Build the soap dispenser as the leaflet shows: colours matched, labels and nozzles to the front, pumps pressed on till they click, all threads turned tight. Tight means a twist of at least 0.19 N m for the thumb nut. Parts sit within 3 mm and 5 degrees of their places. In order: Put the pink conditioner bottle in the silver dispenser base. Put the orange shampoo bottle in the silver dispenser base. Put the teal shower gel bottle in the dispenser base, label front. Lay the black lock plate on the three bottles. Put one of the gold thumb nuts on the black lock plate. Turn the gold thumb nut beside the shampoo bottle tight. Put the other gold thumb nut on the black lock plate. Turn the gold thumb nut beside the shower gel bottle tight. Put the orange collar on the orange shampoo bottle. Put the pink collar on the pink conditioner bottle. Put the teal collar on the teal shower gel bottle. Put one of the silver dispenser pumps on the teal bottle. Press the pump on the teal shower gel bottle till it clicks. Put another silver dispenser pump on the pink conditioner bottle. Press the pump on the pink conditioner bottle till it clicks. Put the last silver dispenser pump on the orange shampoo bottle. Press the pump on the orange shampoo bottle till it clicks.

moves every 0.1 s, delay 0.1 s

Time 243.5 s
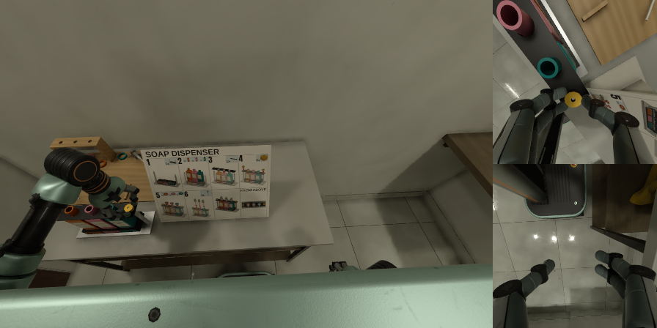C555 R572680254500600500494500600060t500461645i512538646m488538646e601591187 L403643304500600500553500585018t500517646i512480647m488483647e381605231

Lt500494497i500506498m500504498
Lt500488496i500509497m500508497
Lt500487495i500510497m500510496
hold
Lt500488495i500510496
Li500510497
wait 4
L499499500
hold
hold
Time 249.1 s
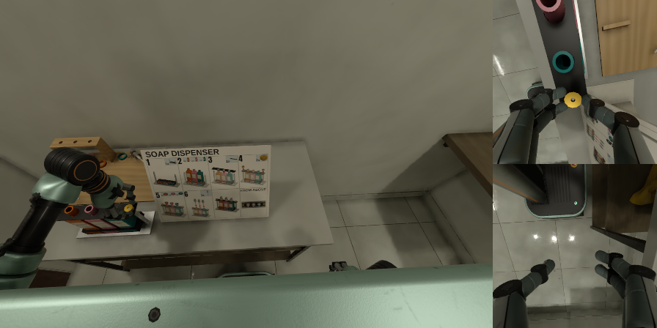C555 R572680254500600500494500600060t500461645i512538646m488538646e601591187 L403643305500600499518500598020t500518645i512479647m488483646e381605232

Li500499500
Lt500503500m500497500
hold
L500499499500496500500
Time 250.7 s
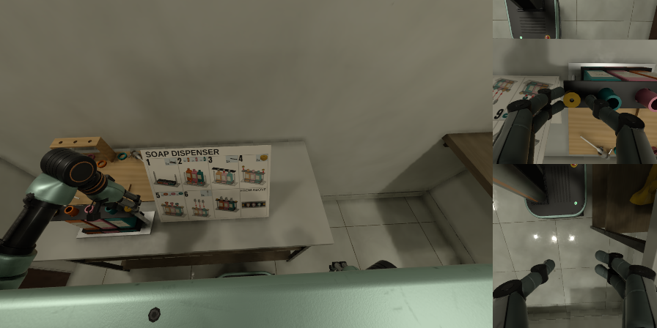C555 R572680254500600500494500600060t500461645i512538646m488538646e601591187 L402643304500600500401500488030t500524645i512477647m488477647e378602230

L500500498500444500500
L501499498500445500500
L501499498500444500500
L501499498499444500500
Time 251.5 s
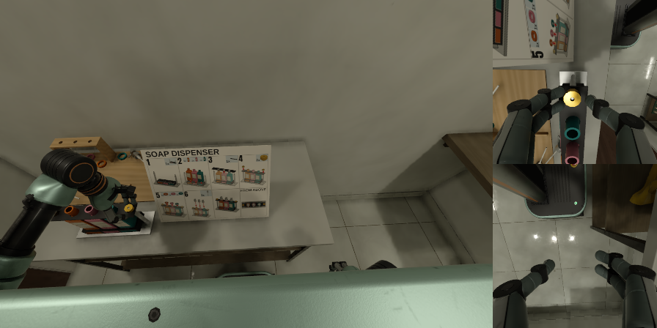C555 R572680254500600500494500600060t500461645i512538646m488538646e601591186 L402643303500600500512499401030t500524645i512477647m488477647e378601230

L502499500500445500500
L502499501500444501500
L502499501500444501500
L502499501500443500500
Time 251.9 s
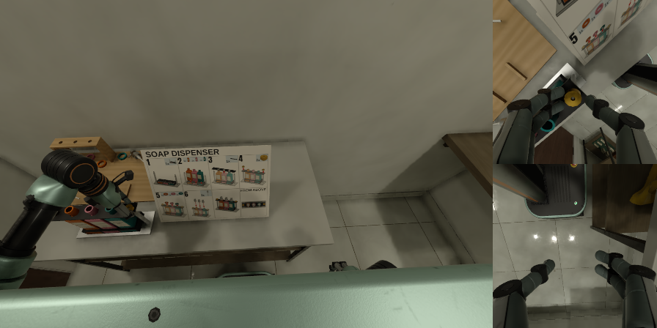C555 R572680254500600500494500600060t500461645i512538646m488538646e601591187 L403643303500600500578500438030t500524645i512477647m488477647e379602230

L501499501500445500500
L500500500500445500500
L500500501500444500500
L500500501500445500500
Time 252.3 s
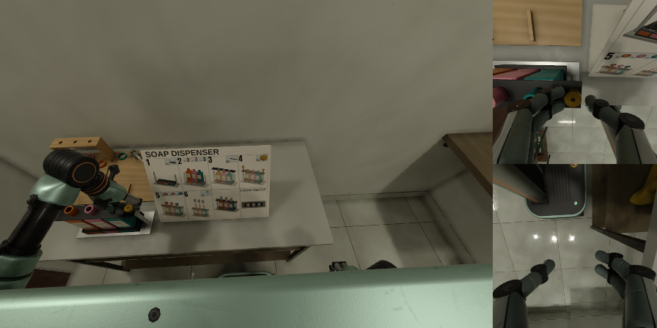C555 R572680254500600500494500600060t500461645i512538646m488538646e601591186 L403643304500600500599500513030t500524645i512477647m488477646e380604231

L500500501500444500500
L500499501500448500500
L499499501500466500500
L499499500500486500500
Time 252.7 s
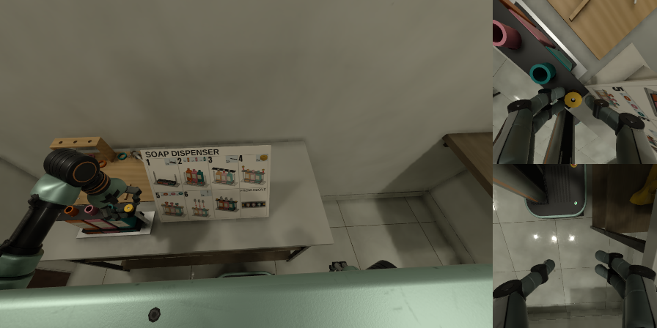C555 R572680254500600500494500600060t500461645i512538646m488538646e601591186 L403643304500600500563500578029t500524645i512477647m488477646e380604231

hold
hold
L500499500
Lt500492500i500508500m500508500
Lt500496500i500502500m500501500
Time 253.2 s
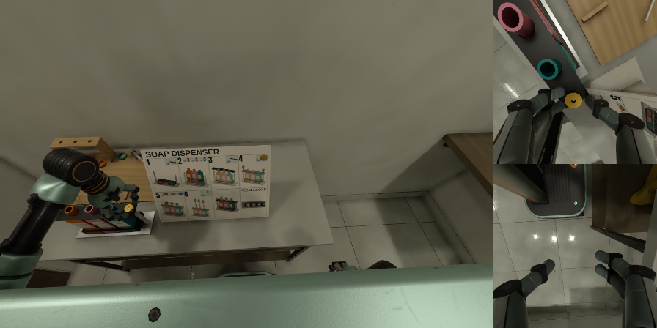C555 R572680254500600500494500600060t500461645i512538646m488538646e601591187 L403643305500600500553500585029t500524645i512477647m488477646e380604231

Lt500490497i500508498m500508498
Lt500495500i500505500m500501500
Lt500501500m500499500
Lt500497499i500502499m500503499
Lt500488494i500508496m500510496
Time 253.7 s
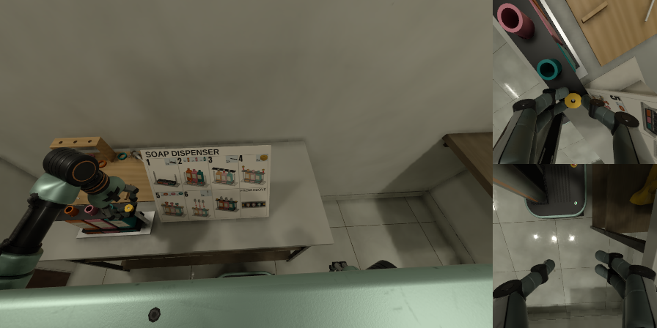C555 R572680254500600500494500600060t500461645i512538646m488538646e601591186 L403643305500600500553500585019t500518645i512483647m488480646e380604231

Lt500486494i500509496m500511497
Lt500489496i500507498m500508498
Lt500487495i500509497m500510497
Lt500485494i500511496m500512496
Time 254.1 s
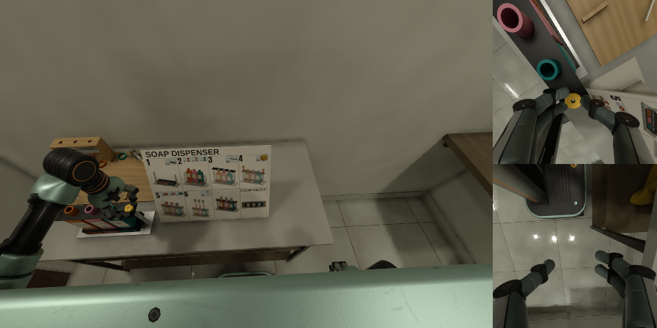C555 R572680254500600500494500600060t500461645i512538646m488538646e601591186 L403643305500600500553500585016t500516644i512484646m488482646e380604231

hold
Lt500484494i500512496
L501499499500511500500m500513496
L501499499500532500500
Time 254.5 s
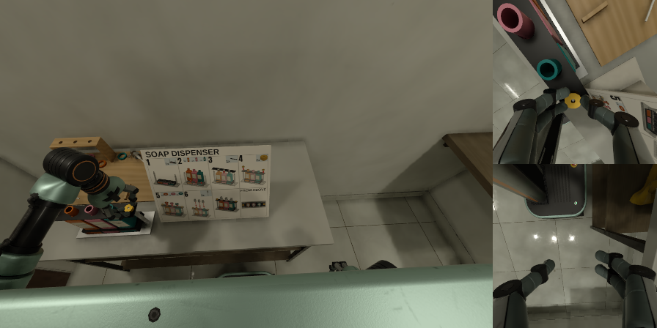C555 R572680254500600500494500600060t500461645i512538646m488538646e601591186 L403643305500600500553500585015t500516645i512484646m488482646e380604231

L502499499500548500500
L502499498500554500500t500484492i500512495
L502499498500554500500
L501499498500554500500t500481491i500515494m500515494
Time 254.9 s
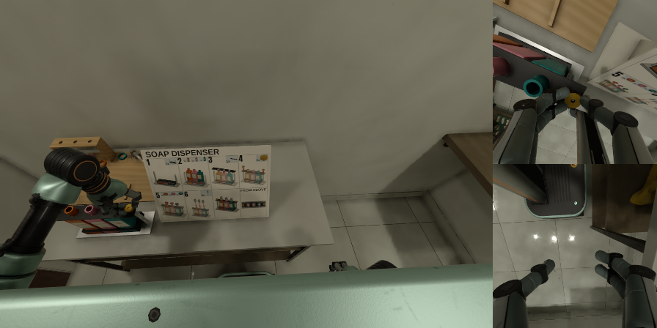C555 R572680254500600500494500600060t500461645i512538646m488538646e601591186 L403643304500600500594500534015t500516645i512484646m488482646e381605231

L501499498500554500500t500479489i500517493m500517493
L501499497500554499500t500478489m500518493
L501499497500555499500i500518492
L501499498500555499500
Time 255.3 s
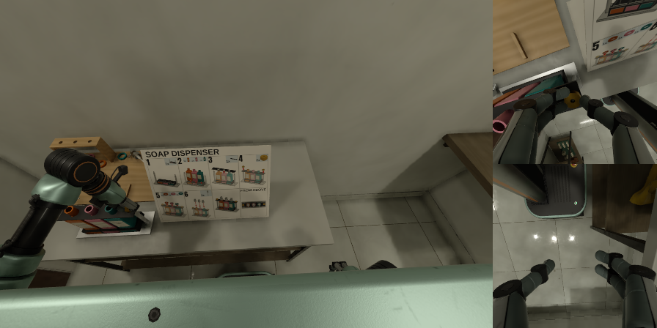C555 R572680254500600500494500600060t500461645i512538646m488538646e601591186 L403643304500600499591500459014t500515644i512484646m488483646e381605231

L500499498500555500500
L500499498500554500500
L500499498500554500500
L500499498500554499500
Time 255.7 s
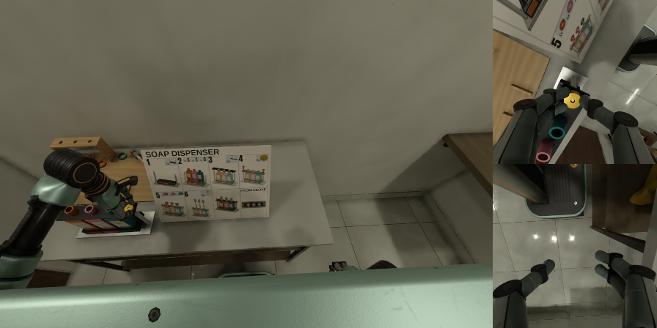C555 R572680254500600500494500600060t500461645i512538646m488538646e601591186 L403643303500600500537500407014t500515644i512484646m488483646e380604230

L500499498500555499500
L500499498500555499500
L500498498500555500500
L500499498500555500500
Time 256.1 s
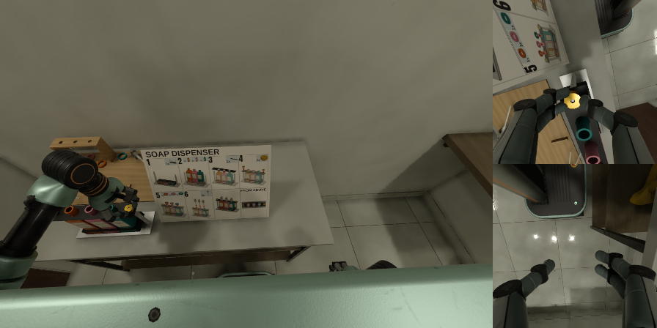C555 R572680254500600500494500600060t500461645i512538646m488538646e602591186 L403643303500600500462500407014t500515644i512485646m488483646e379602230

L500499499500548500500
L500498498500536500500
L500498498500527500500
L501499498499523500500
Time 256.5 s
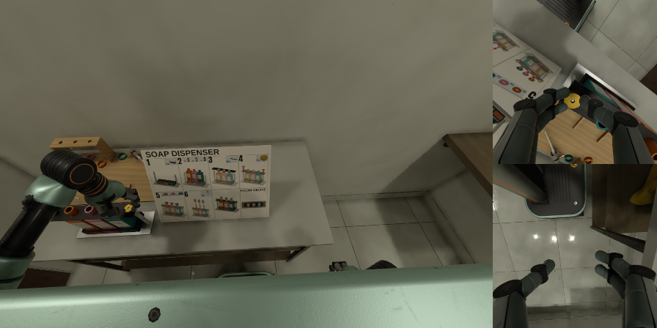C555 R572680254500600500494500600060t500461645i512538646m488538646e601591186 L402643303500600500416500446014t500515644i512485646m488482646e378601229

L501499498499523500500
L500498498500522500500
L500498498500523500500
L501499498500522500500
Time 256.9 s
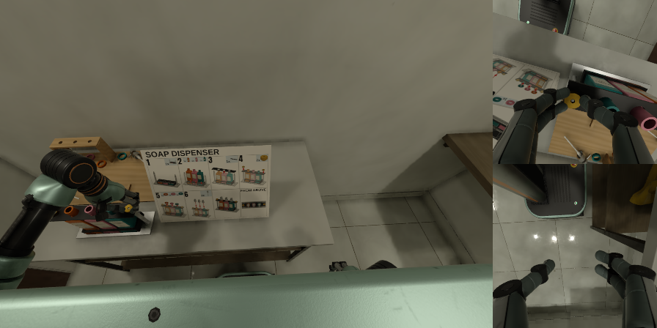C555 R572680253500600500494500600060t500461645i512538646m488538646e601591186 L402643303501600500403501475014t500515644i512485646m488482646e378601229

L501499499500522500500
L500498498500523500500
L500498498500523500500
L500499499500522500500
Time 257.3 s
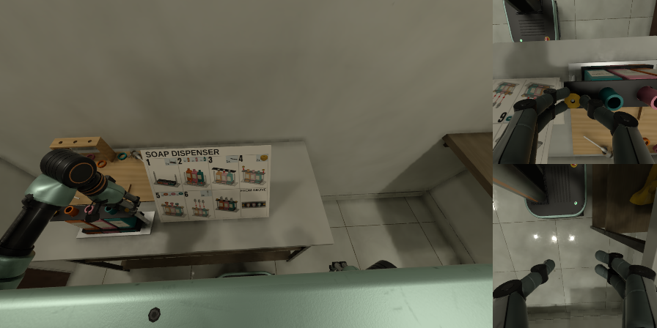C555 R572680254500600500494500600060t500461645i512538646m488538646e601591186 L402643304501600500400501507014t500515644i512485646m488482646e378601230

L500499499500522501500
L500498498500523501500
L500498499500523500500
L500499499500523500500
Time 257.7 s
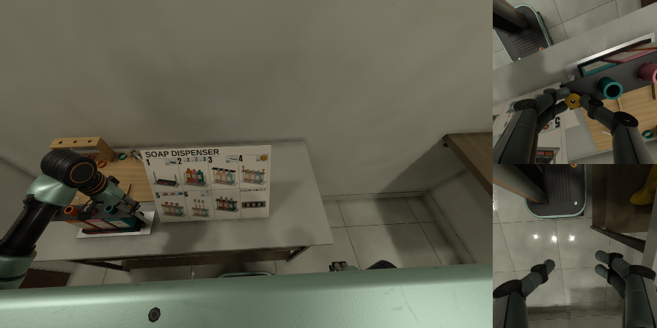C555 R572680254500600500494500600060t500461645i512538646m488538646e601591186 L402643304500600500408500538014t500515644i512485646m488483646e378602230

L500498499500522500500
L501498499500522500500
L501499499500519500500
L500498499500514500500
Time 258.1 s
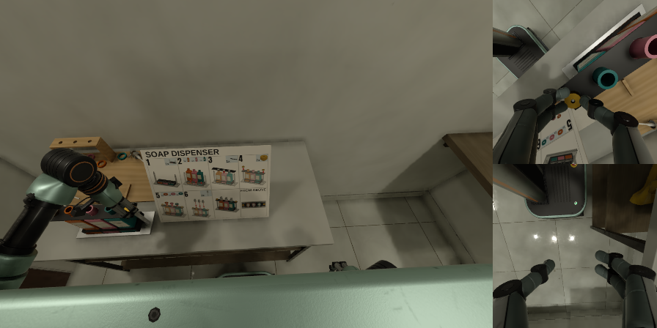C555 R572680254500600500494500600060t500461645i512538646m488538646e601591186 L402643304501600500423501564015t500515644i512485646m488483646e378602230

L500498499500510501500
L501499499500500500500
L501499499
hold
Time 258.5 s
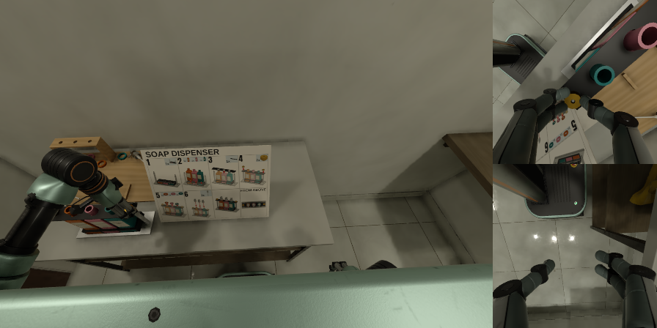C555 R572680254500600500494500600060t500461645i512538646m488538646e601591186 L402643304501600500428501569015t500515644i512485646m488483646e379603231

hold
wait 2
L501499499500503500500
L501499499500506500500
hold
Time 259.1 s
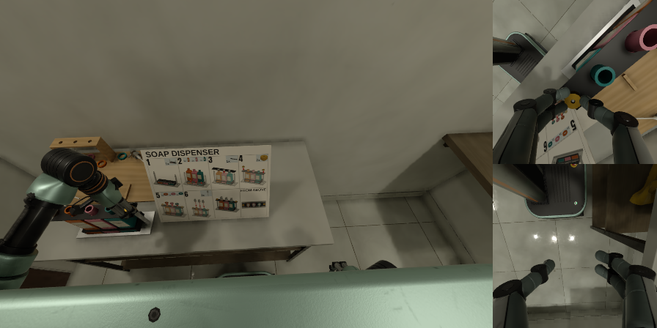C555 R572680254500600500494500600060t500461645i512538646m488538646e601591186 L402643304501600500428501570015t500515644i512485646m488483646e379602231

hold
hold
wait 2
L501499499500504500500
L501499500500506500500
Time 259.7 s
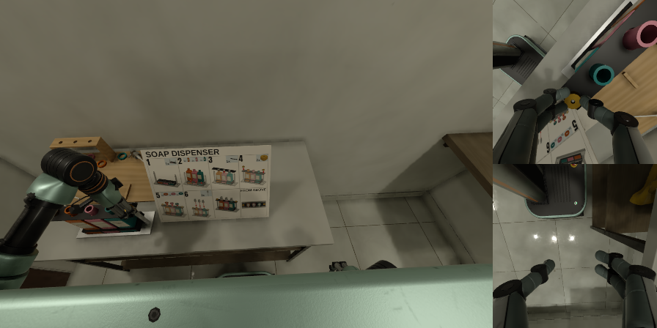C555 R572680254500600500494500600060t500461645i512538646m488538646e601591186 L402643304501600499431501572015t500515644i512485646m488483646e379602231

L501499500500505500500
hold
hold
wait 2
L501499499501504500500
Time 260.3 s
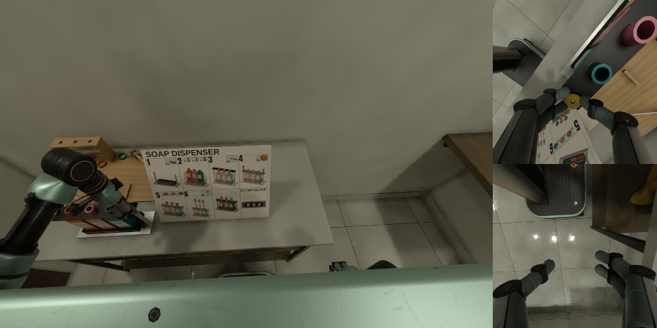C555 R572680254500600500494500600060t500461645i512538646m488538646e601591187 L402644304501600499435501576015t500515644i512485646m488483646e379603231

L501499500501506500500
L501499500500505500500
hold
hold
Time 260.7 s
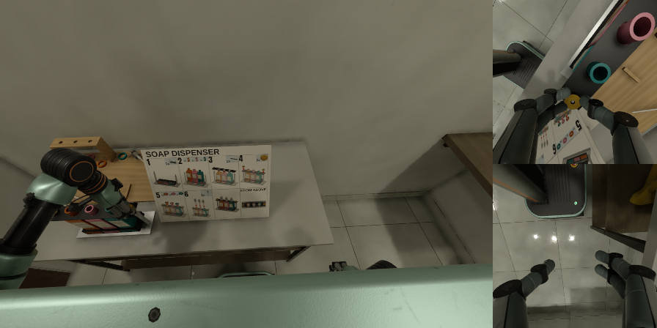C555 R572680254500600500494500600060t500461645i512538646m488538646e602591187 L402644304501600500438501579014t500515644i512486645m488482646e378602231

Li500515493m500519492
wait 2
Lt500489495i500508497m500510496
Lt500499500i500500501m500501500
Lt500501500i500499500m500499500
Lt500502500i500498500m500497500
Lt500503500i500497500m500496500
Lt500503500i500497500m500496500
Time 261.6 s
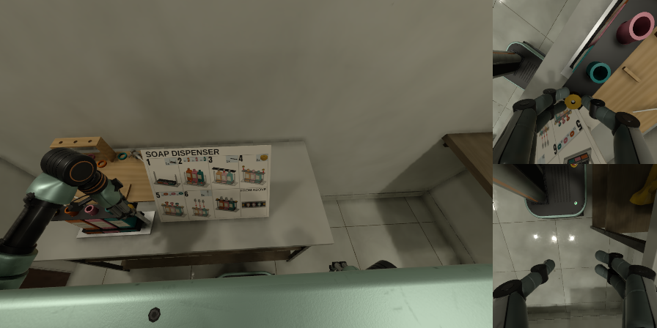C555 R572680254500600500494500600060t500461645i512538646m488538646e601591187 L402643304501600500439501579019t500518645i512484646m488480646e378602231

L501499500i500497500m500498500
Li500498499
hold
Lt500502500i500498500
L500499499500493500500i500498501
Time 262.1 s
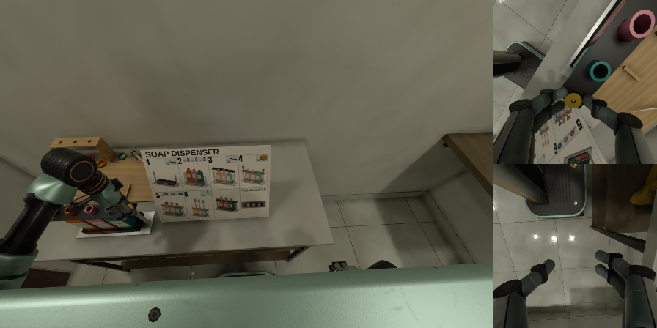C555 R572680254500600500494500600060t500461645i512538646m488538646e601591186 L402643304501600500439501579025t500521645i512481645m488477646e378602231

L500499499500482501500t500502500i500497501
L500499499500472501500t500502500i500498501
L501500498500469500500
L501500499500475500500
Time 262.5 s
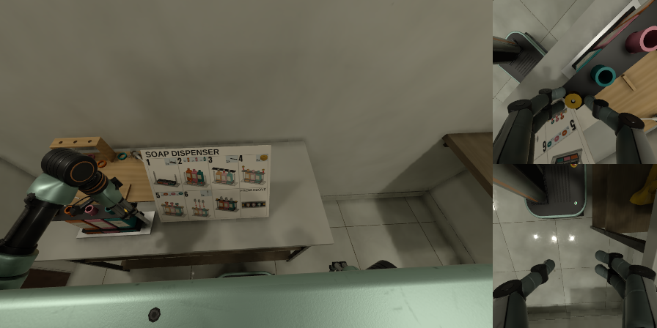C555 R572680254500600500494500600060t500461645i512538646m488538646e601591186 L402643304500600500423500564028t500523645i512478646m488477646e379603231

L502499500500487500500
hold
L501499501
L500499500500500500500
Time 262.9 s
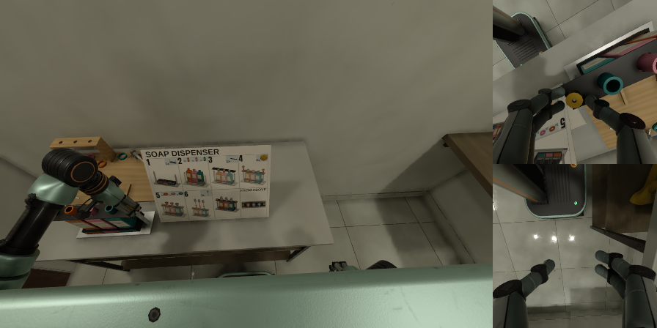C555 R572680254500600500494500600060t500461645i512538646m488538646e601591187 L402643304501600500411501545029t500524645i512478646m488477646e379603231

Lt500493500i500508500m500508500
Lt500489500i500511500m500511500
Lt500489500
Lt500495498i500504498m500504498
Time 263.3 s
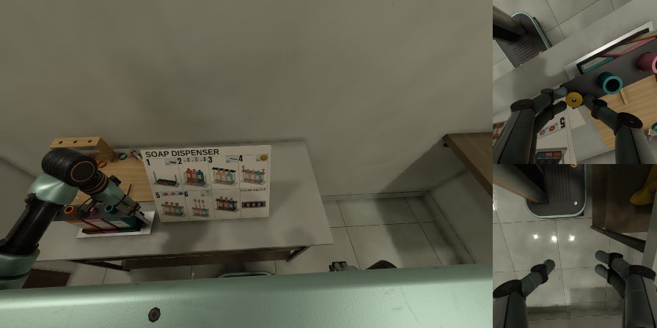C555 R572680254500600500494500600060t500461645i512538646m488538646e601591186 L402643304501600500411501545019t500519645i512482647m488483647e379603231

L501500500t500487493i500510495m500509495
Lt500478488i500517492m500516492
Lt500477488i500518492m500516493
Lt500477489i500518493m500517494
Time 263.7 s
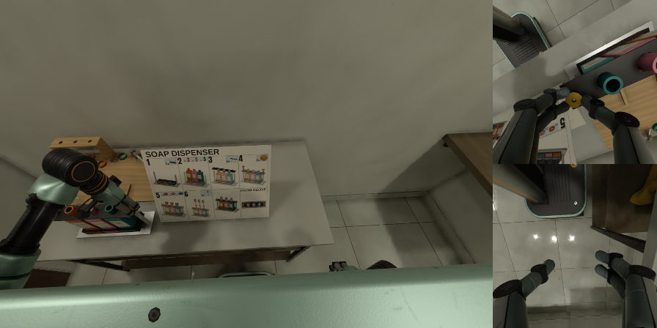C555 R572680254500600500494500600060t500461645i512538646m488538646e601591186 L402643304501600500411501545014t500517644i512485646m488485645e379603231

hold
hold
L501499500500509500500m500516493
L501499500500518500500
L501499500500522500500
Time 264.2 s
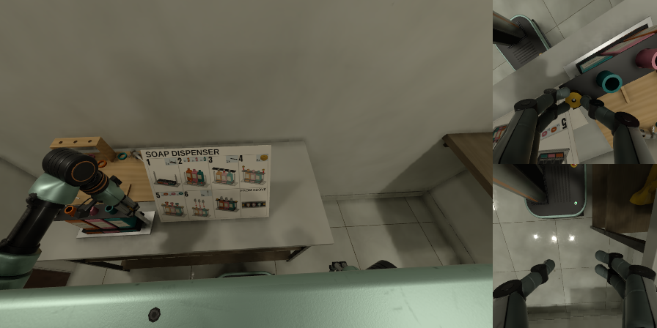C555 R572680254500600500494500600060t500461645i512538646m488538646e601591187 L403643304501600500415501552014t500516644i512485646m488486646e379603231

L501499500500522500500
L501499499501523500500
L500499499500492500500
L500499499i500519491
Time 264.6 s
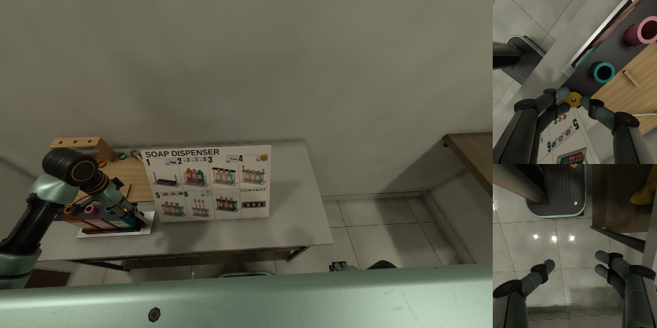C555 R572680254500600500494500600060t500461645i512538646m488538646e601591186 L403643305501600500433501574014t500516644i512484646m488487645e379603231

hold
hold
hold
L501499500500503500500
L501499500500505500500
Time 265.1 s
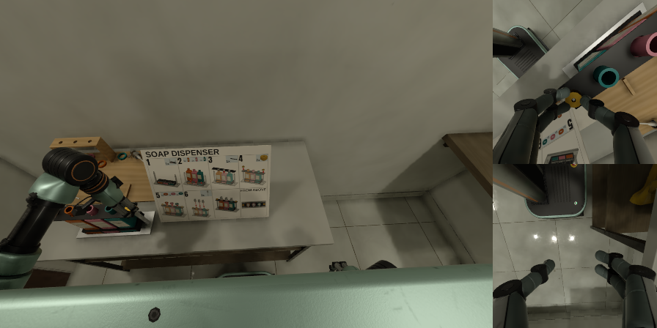C555 R572680254500600500494500600060t500461645i512538646m488538646e601591186 L402643305501600499422501562013t500516644i512485646m488486646e379603231

L501499500500504500500
hold
hold
hold
hold
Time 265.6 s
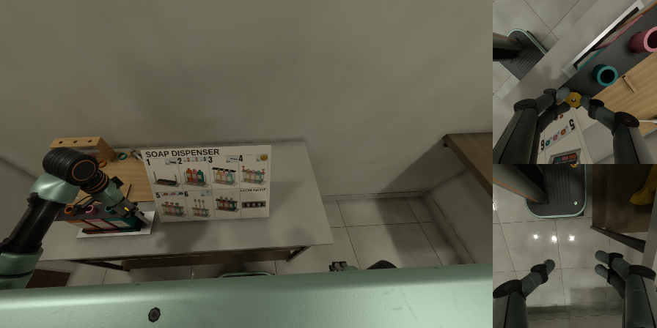C555 R572680254500600500494500600060t500461645i512538646m488538646e601591187 L403644305501600499425501566013t500516644i512485646m488486645e380604231

L501499499501509500500
L501499499501518500500
L501499499500523500500
L501499499500523500500
